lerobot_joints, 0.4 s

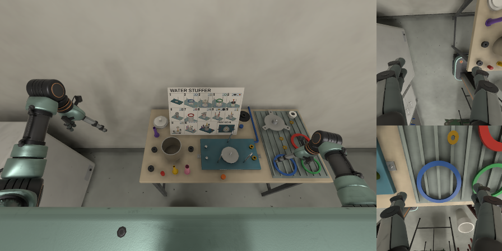R joints 3 41 67 43 -76 75, 397 -544 880, 0 1 -100, 0 -100 -1, 126, tips 0 -75 146, 12 74 147, -12 74 147. L joints 17 39 91 39 -108 86, 482 454 1068, 0 0 -100, -9 -100 0, 126, tips 0 75 145, 12 -74 147, -12 -74 147. Torso joints 906. Base. Head 0 57. Camera 123 0 1654, 54 0 -84, 0 -100 0
{"right_j1.pos": 2.7, "right_j2.pos": 40.9, "right_j3.pos": 67.3, "right_j4.pos": 42.7, "right_j5.pos": -75.8, "right_j6.pos": 74.9, "right_grip.pos": 100, "right_thumb_x.pos": 0.0, "right_thumb_y.pos": -74.9, "right_thumb_z.pos": 145.6, "right_index_x.pos": 11.5, "right_index_y.pos": 73.7, "right_index_z.pos": 146.7, "right_middle_x.pos": -11.5, "right_middle_y.pos": 73.7, "right_middle_z.pos": 146.7, "left_j1.pos": 17.2, "left_j2.pos": 39.1, "left_j3.pos": 91.3, "left_j4.pos": 39.3, "left_j5.pos": -107.9, "left_j6.pos": 85.7, "left_grip.pos": 100, "left_thumb_x.pos": 0.0, "left_thumb_y.pos": 75.1, "left_thumb_z.pos": 145.4, "left_index_x.pos": 11.5, "left_index_y.pos": -74.1, "left_index_z.pos": 146.5, "left_middle_x.pos": -11.5, "left_middle_y.pos": -74.1, "left_middle_z.pos": 146.5, "t1.pos": 906.1, "forward.pos": 0.0, "left.pos": 0.0, "turn_left.pos": 0.0, "pan.pos": 0.0, "tilt.pos": 57.4}

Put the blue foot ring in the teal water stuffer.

{"right_j1.pos": 2.5, "right_j2.pos": 39.4, "right_j3.pos": 66.5, "right_j4.pos": 41.1, "right_j5.pos": -74.0, "right_j6.pos": 74.8, "right_grip.pos": 100, "right_thumb_x.pos": 0.0, "right_thumb_y.pos": -74.9, "right_thumb_z.pos": 145.6, "right_index_x.pos": 11.5, "right_index_y.pos": 73.6, "right_index_z.pos": 146.8, "right_middle_x.pos": -11.5, "right_middle_y.pos": 73.6, "right_middle_z.pos": 146.8, "left_j1.pos": 17.4, "left_j2.pos": 38.9, "left_j3.pos": 90.9, "left_j4.pos": 39.2, "left_j5.pos": -107.9, "left_j6.pos": 85.5, "left_grip.pos": 100, "left_thumb_x.pos": 0.0, "left_thumb_y.pos": 75.2, "left_thumb_z.pos": 145.4, "left_index_x.pos": 11.5, "left_index_y.pos": -74.1, "left_index_z.pos": 146.5, "left_middle_x.pos": -11.5, "left_middle_y.pos": -74.1, "left_middle_z.pos": 146.5, "t1.pos": 906.1, "forward.pos": -0.1, "left.pos": 0.2, "turn_left.pos": 0.0, "pan.pos": 0.0, "tilt.pos": 57.4}
